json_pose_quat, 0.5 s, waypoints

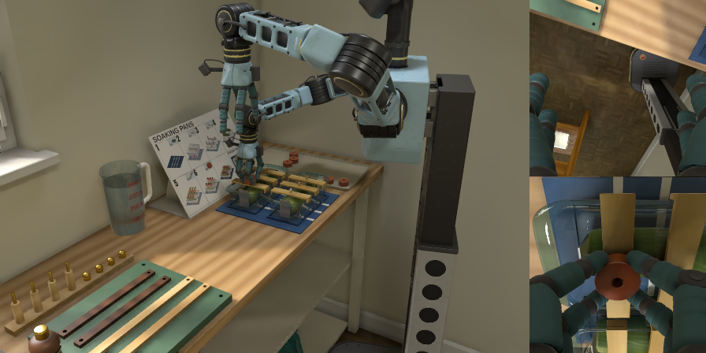R 505 -110 106, 0 0 -100, -26 -97 0, 14, tips 19 -15 130, 19 15 130, -19 15 130, -19 -15 130. L 385 341 465, 0 0 -100, 0 -100 0, 112, tips 19 66 131, 19 -66 131, -19 -66 131, -19 66 131. Base. Camera 33 1412 824, 24 -88 -41, -97 -26 -2
{"right": {"position": [0.505, -0.110, 0.106], "rotation": [0.001, -0.991, 0.131, 0.000], "gripper": 0.014, "thumb": [0.019, -0.015, 0.130], "index": [0.019, 0.015, 0.130], "middle": [-0.019, 0.015, 0.130], "ring": [-0.019, -0.015, 0.130]}, "left": {"position": [0.385, 0.341, 0.465], "rotation": [0.001, 1.000, 0.000, -0.001], "gripper": 0.112, "thumb": [0.019, 0.066, 0.131], "index": [0.019, -0.066, 0.131], "middle": [-0.019, -0.066, 0.131], "ring": [-0.019, 0.066, 0.131]}, "base": [0.000, 0.000, 0.000]}

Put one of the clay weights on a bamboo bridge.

{"right": {"position": [0.505, -0.110, 0.102], "rotation": [0.002, -0.991, 0.131, 0.000], "gripper": 0.000, "thumb": [0.019, -0.012, 0.129], "index": [0.019, 0.011, 0.128], "middle": [-0.019, 0.010, 0.128], "ring": [-0.019, -0.010, 0.128]}}
